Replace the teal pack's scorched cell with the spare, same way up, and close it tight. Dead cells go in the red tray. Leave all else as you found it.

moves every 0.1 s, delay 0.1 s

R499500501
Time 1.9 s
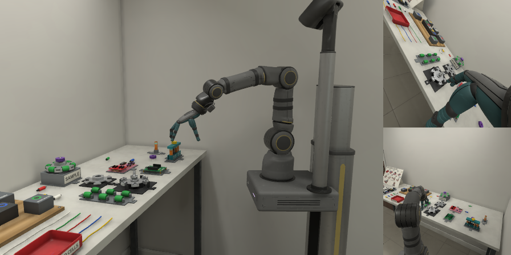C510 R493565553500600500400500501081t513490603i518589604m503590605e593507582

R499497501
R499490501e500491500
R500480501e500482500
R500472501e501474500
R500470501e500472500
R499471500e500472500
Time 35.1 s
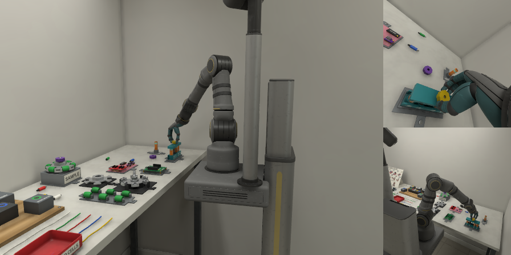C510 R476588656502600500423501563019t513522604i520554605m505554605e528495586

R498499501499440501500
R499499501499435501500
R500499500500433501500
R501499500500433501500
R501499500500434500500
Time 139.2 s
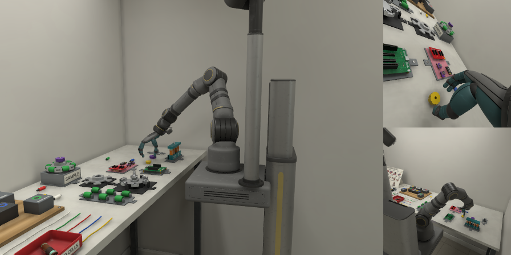C510 R446601635500600500402500479045t513511604i520568605m506567605e524508610

R499505498
R498511497
R498515497
R498515498
R499515499
R499513499
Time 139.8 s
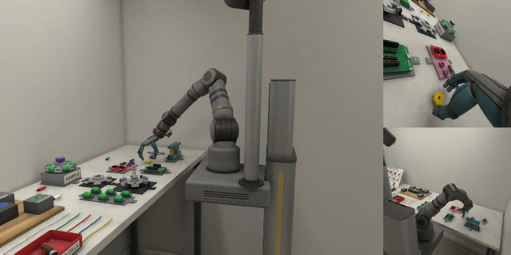C510 R445605634500600500402500479045t513511604i520568605m506567605e524510612

R500510500
R500505500
hold
hold
hold
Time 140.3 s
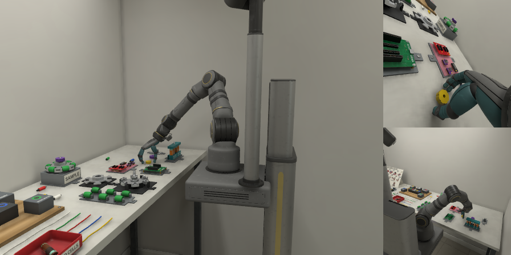C510 R445609634500600500402500479045t513511604i520568605m506567605e523512614

Rt500506500i500495500m500495500
hold
Ri500495500m500495500
Rt499504500i500495500m500495500
Rt499504500i500495500m500495500
Rt500504500i500495500m500495500
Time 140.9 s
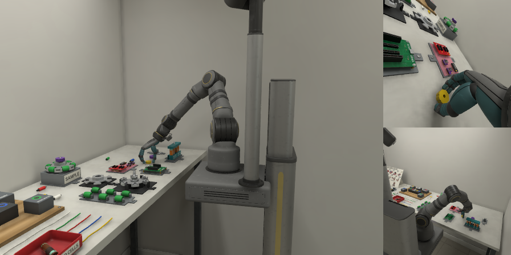C510 R445609634500600500402500479031t513517605i520561605m506560605e523512614

Rt500504500i500494500m500495500
Rt500504500i500495500m500495500
Rt500505500i500494500m500495500
Rt500503499i499498499m499498499
Rt501511497i499495498m499496498
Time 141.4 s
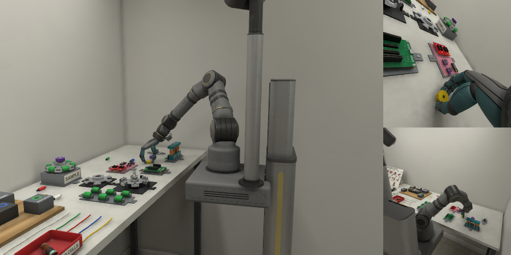C510 R445609634500600500402500479022t512520605i521554606m506554606e523512614

Rt502518494i498492497m499493496
R500494500500498499500t502520494i499491497m500492497
R500485500500496499500i498490497m500492497
R499473500500493500500
R499463500500490500500
